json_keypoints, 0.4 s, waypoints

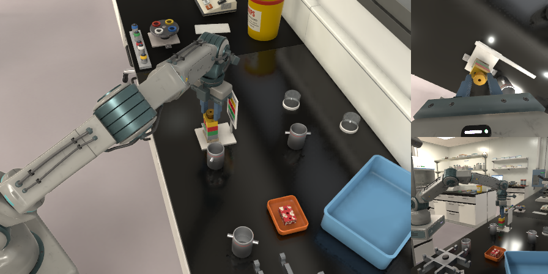R 700 0 108, 0 3 -100, 14 -99 -3, 36. Camera 95 -659 937, 46 52 -72, 74 -67 -1
{"arm": {"points": [699.8, -3.2, 228.0, 696.2, 27.7, 108.7, 704.1, -27.6, 107.3]}}

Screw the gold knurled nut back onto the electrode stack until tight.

{"arm": {"points": [700.0, -3.1, 228.5, 690.9, 26.6, 109.3, 708.7, -26.4, 107.8]}}
